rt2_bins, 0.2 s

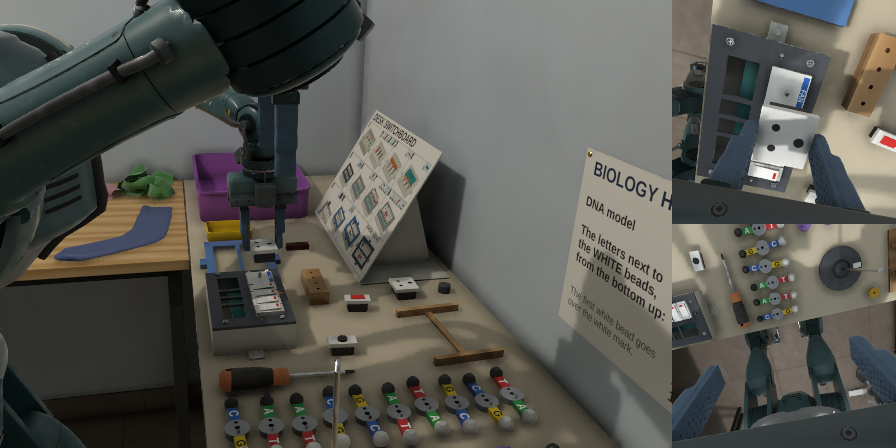R 349 -50 389, 0 0 -100, 0 -100 0, 110. L 382 303 137, 0 0 -100, 100 3 0, 45. Base. Camera 244 -726 562, 24 91 -35, 97 -24 4

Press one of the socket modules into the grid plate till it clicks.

0 128 128 128 128 128 128 0 100 137 120 127 128 125 179 128 128 128
